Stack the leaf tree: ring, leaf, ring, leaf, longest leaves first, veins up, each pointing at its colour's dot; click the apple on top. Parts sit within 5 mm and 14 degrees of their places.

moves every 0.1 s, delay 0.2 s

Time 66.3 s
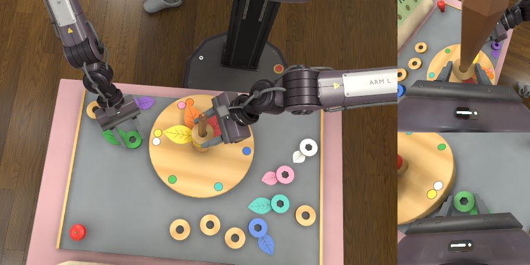C576 R456760307531574440411500454049e416659403 L503726304435574482473500596054e623664318

L501504501e499504500
L501502501e498502500
Le499499499
hold
hold
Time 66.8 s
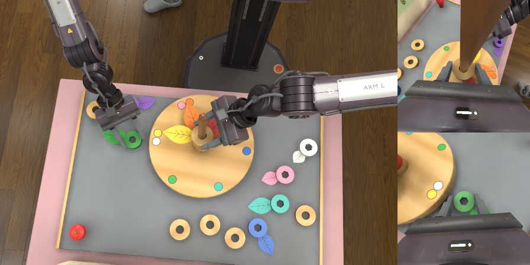C576 R456760307531574440411500454049e416660404 L503730304435574482473500596068e623665318

hold
hold
hold
R501495500 L506497502
R501488500500499500500 L513495503
R504472501500496500500 L529492502500498500500
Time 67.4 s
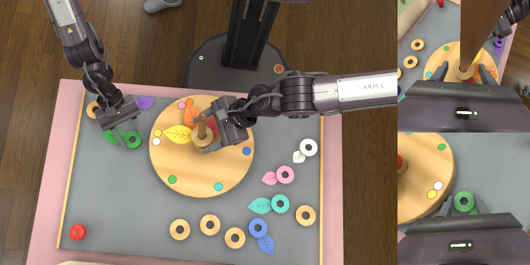C576 R456760307531574440411500454049e416660404 L503730304435574482473500596073e624664318

R507457501500493500500 L544490499500497500500
R512447501500489500500 L554494489500496501500
R516442500500486500500 L558501479500494501500e545495527
R519442499500483500500 L556507470500493500500e538495526
R521443499500481500500 L552510464500493500500e528498523
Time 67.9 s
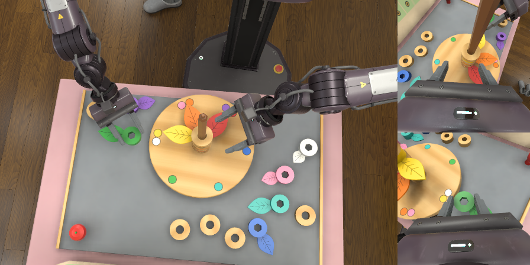C576 R459740307539573444418500443049e416657413 L524727301436573478468500595073e645662328

R523443499500480500500 L551513463500493500500e524501522
R525443500500479500500 L551513462500493500500e519501519
R526443500500479500500 L552513463500492500500e515499516
R527443499500480500500 L552512463500492500500
R530445500501480500500 L551513463500493500500
